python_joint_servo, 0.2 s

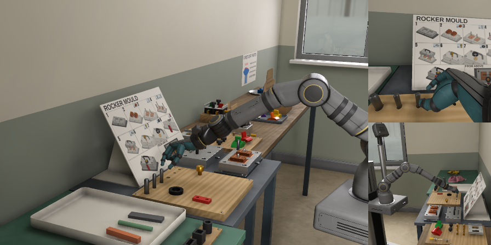R joints -27 46 -6 78 75 10 -20, 637 306 58, 12 66 -74, 98 -18 0, 14, tips 12 21 105, 13 58 105, 5 36 62. Torso joints 493. Base. Camera -260 1368 557, 60 -76 -25, -78 -62 2
arm.servo_j([-0.479, 0.796, -0.113, 1.359, 1.306, 0.175, -0.341])
arm.gripper.move(0.014)
arm.move_thumb(0.012, 0.021, 0.105)
arm.move_index(0.013, 0.058, 0.105)
arm.move_middle(0.005, 0.036, 0.062)
torso.move(0.493)
base.move(0.000, 0.000, 0.000)

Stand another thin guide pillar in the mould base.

arm.servo_j([-0.474, 0.792, -0.108, 1.364, 1.309, 0.174, -0.348])
arm.gripper.move(0.013)
arm.move_thumb(0.012, 0.020, 0.105)
arm.move_middle(0.005, 0.037, 0.062)
